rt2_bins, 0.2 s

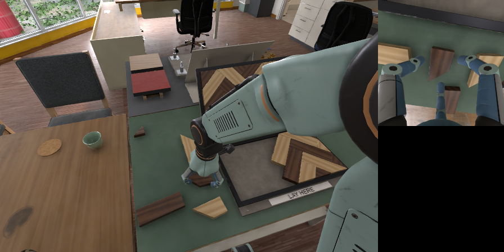R 329 66 41, 5 1 -100, -93 36 -4, 75, tips 0 -45 147, 40 23 147, -39 23 146. Base. Camera 56 188 601, 66 -19 -72, -27 -96 0

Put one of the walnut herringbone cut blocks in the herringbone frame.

0 127 128 119 128 129 127 135 128 130 128 127 128 128 129 127 128 128 128 128
